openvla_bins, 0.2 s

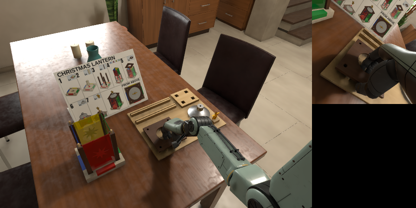R 72 175 946, -2 71 70, -52 -61 60, 33, tips 20 31 149, 31 84 150, 9 84 150, -13 48 76. Base. Camera 809, 1 -72 -69

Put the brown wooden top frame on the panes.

128 128 128 128 128 128 41 128 129 128 128 126 128 128 126 128 128 128 126 128 128 128
